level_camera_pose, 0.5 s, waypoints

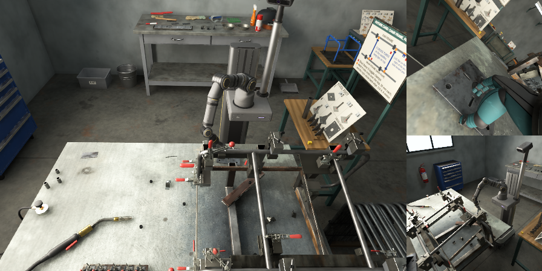R 157 1186 1187, 1 100 0, 99 -1 -15, 51, tips 11 9 104, 17 72 105, 4 74 105. Base. Camera 1198, 2 66 76, 100 -3 0
R539796547501600500599499485051t500500500i500500500m500500500 B500500500

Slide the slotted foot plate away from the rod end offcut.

R526797557500600500590500456037t505523496i500480498m500487498
